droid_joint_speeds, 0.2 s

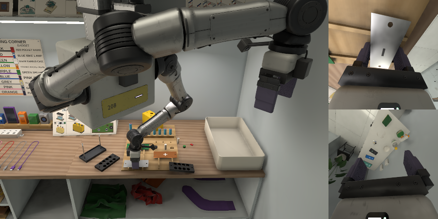R joints 122 0 -104 54 -57 98 -128, 579 31 723, 0 0 -100, 0 100 0, 94. L joints -13 43 -98 106 -21 -66 -30, -117 194 24, 0 0 -100, 71 -70 0, 59. Torso joints 586. Base. Camera 735 -486 944, -60 64 -47, 72 69 2

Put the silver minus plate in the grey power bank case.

[0.00, 0.00, 0.00, 0.00, 0.00, 0.00, 0.00, 0.00, -0.01, 0.03, 0.00, 0.09, -0.01, -0.06, -0.01, 0.48, 0.000, 0.000, 0.000, 0.00]
